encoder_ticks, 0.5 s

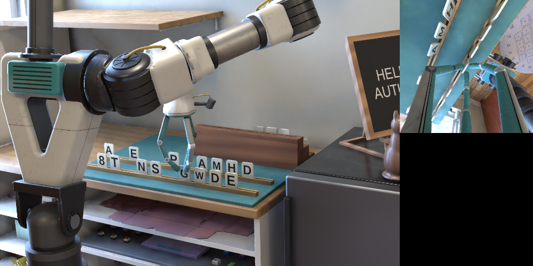R joints 123 42 -119 122 -81 71 78, 421 -102 60, 0 0 -100, -100 6 0, 14, tips 0 -13 199, 12 6 199, -12 7 199. Torso joints 230. Base. Camera -1032 -937 615, 85 46 -27, 46 -89 -5
3444,2525,698,3434,1123,2852,2931,14,0,-13,199,12,6,199,-12,7,199,230,0,0,2048

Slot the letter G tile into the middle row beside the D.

3428,2524,691,3433,1103,2837,2936,3,0,-11,199,5,3,199,-5,3,199,230,0,0,2048
